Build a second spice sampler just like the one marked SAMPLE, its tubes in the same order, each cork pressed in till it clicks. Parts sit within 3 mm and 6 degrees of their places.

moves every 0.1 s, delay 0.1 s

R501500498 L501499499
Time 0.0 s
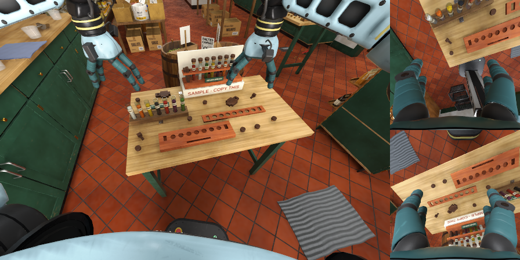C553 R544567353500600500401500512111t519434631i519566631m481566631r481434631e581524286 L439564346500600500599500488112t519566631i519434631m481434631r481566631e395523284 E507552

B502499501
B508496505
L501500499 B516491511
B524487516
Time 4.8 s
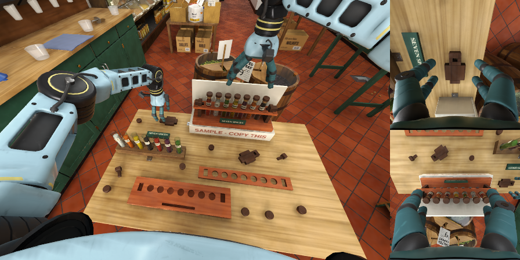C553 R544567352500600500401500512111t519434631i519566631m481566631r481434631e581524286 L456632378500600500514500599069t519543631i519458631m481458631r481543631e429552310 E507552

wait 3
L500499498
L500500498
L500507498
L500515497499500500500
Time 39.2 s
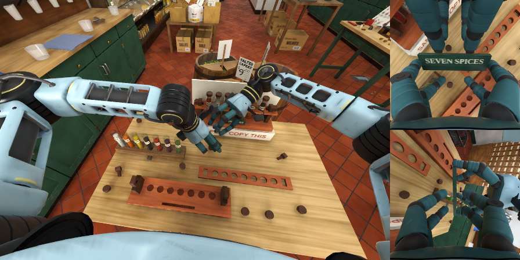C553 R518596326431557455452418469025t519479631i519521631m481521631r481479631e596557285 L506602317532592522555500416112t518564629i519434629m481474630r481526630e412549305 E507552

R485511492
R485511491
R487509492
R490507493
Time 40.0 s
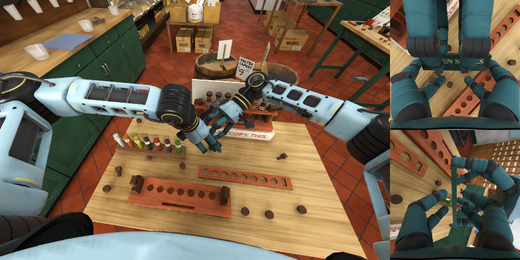C553 R512600322431558455451418469025t519479631i519521631m481521631r481479631e595559286 L506602317532592522555500416112t518564629i519434629m481474630r481526630e412549305 E507552

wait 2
Rt500505500i500496500m500496500r500505500
hold
Ri500496500m500496500
Rt500505500i500496500m500496500r500505500
Rt500505500i500496500m500496500r500505500
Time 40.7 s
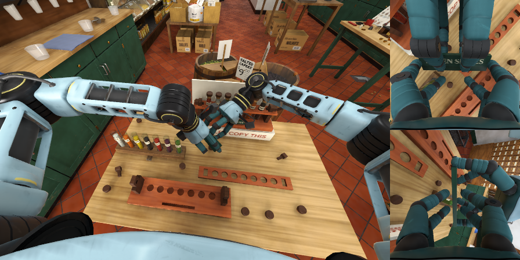C553 R512601322431557455451418469017t519483631i519517631m481517631r481483631e595559286 L506602317532592522555500416112t518564629i519434629m481474630r481526630e412549305 E507552

Ri500496500m500496500
Rt500505500i500496500m500496500r500505500
Rt500505500i500496500m500496500r500505500
Rt500503500i500496500m500496500
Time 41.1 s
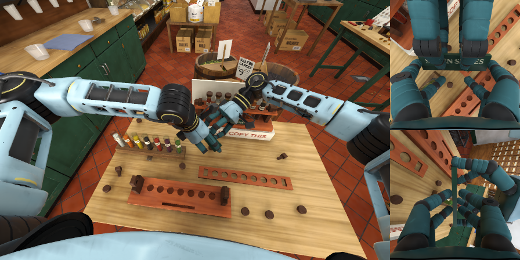C553 R512601322431557455451418469008t519488631i519513631m481513631r481488631e595559286 L506602317532592522555500416112t518564629i519434629m481474630r481526630e412549305 E507552

Rt500499500i500496500m500496500r500501500
Rt500505498i500493498m500494498r500507497
Rt500514493i500481491m500482491r500520490
Rt500522488i500472482m500472482r500531481
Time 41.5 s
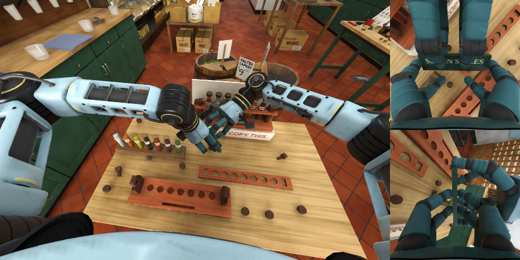C553 R512600322431557455451418469005t519489631i519511631m481511631r481489631e595559286 L506602317533592522555500416112t518564629i519434629m481474630r481526630e412549305 E507552

Rt500523487i500469480m500469480r500532479
Ri500470480
Rt500521488
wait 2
Lt500491502i500515504
Lt499500500i500499500
Lt500502500i500498500m500498500r500502500
Lt500504500i500496499m500495500r500505500
Lt500509498i500492496m500483501r500517501
Lt500519490i500481489m500460500r500535502
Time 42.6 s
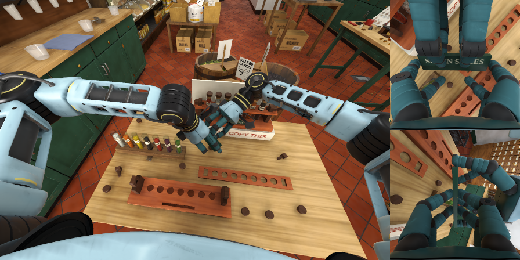C553 R512601322431558455451418469001t519492630i519509631m481509630r481492631e595559286 L506602317532592522555500416112t518567629i519431629m481473630r481528630e412549305 E507552

Lt500515491i500484490m500457496r500540497
Lt500505496i500492495m500466494r500534494
Lt500495503i500503501
Lt500492505i500508505r500510496
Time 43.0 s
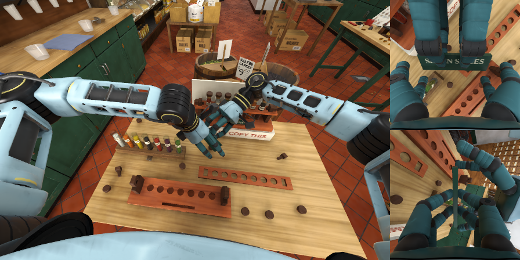C553 R512601322431557455451418469001t519492630i519509631m481509630r481492631e595559286 L506602317532592522555500416112t518583621i519415620m481433629r481565630e412549305 E507552

Li500509505
hold
hold
hold
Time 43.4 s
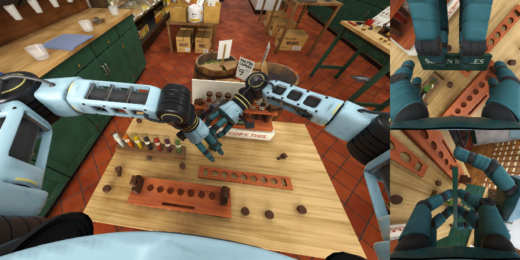C553 R512601322431557455451418469001t519492630i519509631m481509630r481492631e595559286 L506602317532592522555500416112t518576625i519424625m481426626r481574626e412549305 E507552

L497494497
L494482495
R496502493504498498500 L487471494498498501500
R489508481511494495500 L480463495496494501500
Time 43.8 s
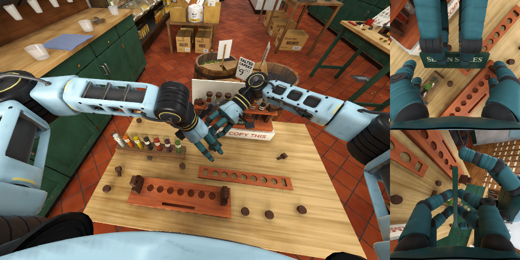C553 R512601322431558455451418469001t519492630i519509631m481509630r481492631e595559285 L505600317533592522555500416112t518575626i519425625m481426626r481575626e411548305 E507552

R480515466519489491500 L471466499493489502500
R472521452526484487500 L463476503491485503500
R466525442530479485500 L457488507489482504500
R464527437531476483500e477472514 L453496509489480505500
